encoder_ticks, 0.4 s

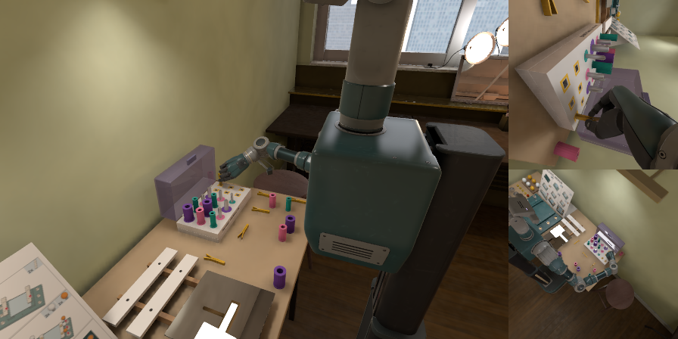R joints 4 46 10 74 103 -64 -141, 548 -425 79, 81 0 -59, 3 100 3, 0, tips 16 37 124, 16 56 125, 7 44 66, -10 42 58, -21 40 53. Torso joints 755. Base. Camera 66 455 687, 31 -81 -49, -94 -35 -1
2097,2567,2163,2886,3223,1320,446,0,16,37,124,16,56,125,7,44,66,-10,42,58,-21,40,53,755,0,0,2048

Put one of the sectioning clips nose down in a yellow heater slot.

2103,2556,2158,2866,3221,1320,426,0,16,37,124,16,56,125,7,44,67,-10,42,59,-21,40,54,755,0,0,2048
